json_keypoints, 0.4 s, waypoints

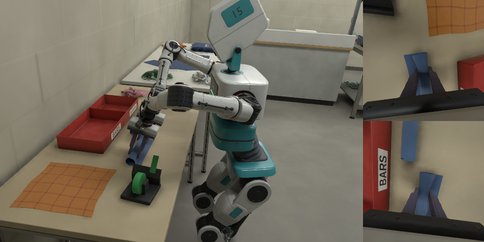R 472 -39 31, 29 -6 -95, -93 20 -30, 31. L 501 97 31, 29 -6 -95, 93 -20 30, 31. Base. Camera 386 1333 770, -7 -91 -42, -100 5 5
{"right": {"points": [436.5, -31.9, 145.2, 495.7, -44.4, 38.5, 447.9, -34.1, 23.1]}, "left": {"points": [465.9, 104.1, 145.2, 525.1, 92.1, 38.4, 477.3, 102.5, 23.0]}, "base": [0.0, 0.0, 0.000]}

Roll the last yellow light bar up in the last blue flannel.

{"right": {"points": [414.7, -27.7, 134.0, 495.9, -45.2, 44.1, 455.5, -36.8, 18.9]}, "left": {"points": [443.9, 109.1, 133.9, 525.0, 92.3, 43.8, 484.7, 101.0, 18.7]}}
